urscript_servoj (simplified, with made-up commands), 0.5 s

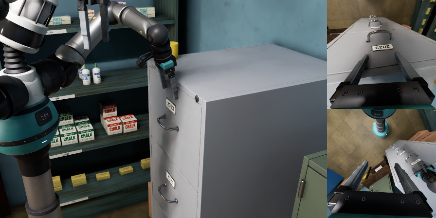R joints 161 0 -118 61 -18 109 -125, 271 37 1630, 0 0 -100, 0 100 0, 80. L joints -22 129 26 109 -72 83 -99, 369 340 1385, 7 28 -96, -74 66 14, 79. Torso joints 531. Camera 771 -721 1837, -34 84 -42, 93 37 -1
right: servoj([2.8104, 0.0058, -2.0526, 1.0710, -0.3112, 1.9016, -2.1792])
right: rq_move(0)
left: servoj([-0.3842, 2.2539, 0.4510, 1.8956, -1.2562, 1.4536, -1.7212])
left: rq_move(3)
set_torso([0.531])

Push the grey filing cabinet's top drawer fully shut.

right: servoj([2.8081, 0.0038, -2.0531, 1.0697, -0.3118, 1.9004, -2.1796])
left: servoj([-0.2772, 2.2614, 0.5096, 2.0875, -1.1908, 1.5122, -1.5405])
left: rq_move(1)
